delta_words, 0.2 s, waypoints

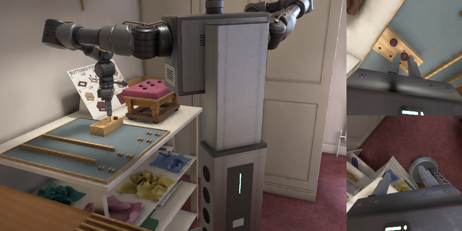R 400 322 1677, 0 100 0, 65 0 -76, 75. L -322 469 1416, 0 100 0, 8 0 -100, 21. Base. Camera 575, -1 33 94, 100 3 0

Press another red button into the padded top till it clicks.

R right 0 L up 17 close 9 B500500500
